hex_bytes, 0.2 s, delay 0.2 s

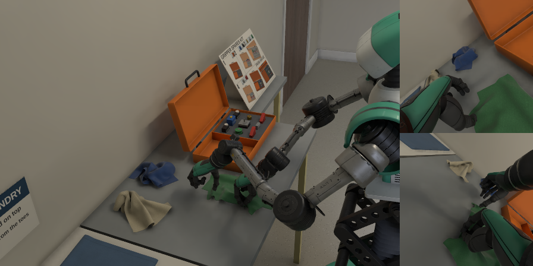R 94 1021 1222, 0 100 -1, -92 0 39, 0, tips 16 48 120, 23 56 125, 2 51 122, -10 43 56, -22 42 51. L -42 998 1299, 0 100 1, 92 1 -38, 52, tips 15 -13 124, 24 -80 125, 6 -80 125, -10 -40 66, -22 -39 59. Base. Camera 1838, -3 51 86, 100 6 0

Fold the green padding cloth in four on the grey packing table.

800800800800800800FFF80080080080080080080080080080080080080080080080381A800800800800747800800800800800800800800800800800800800800800800800800
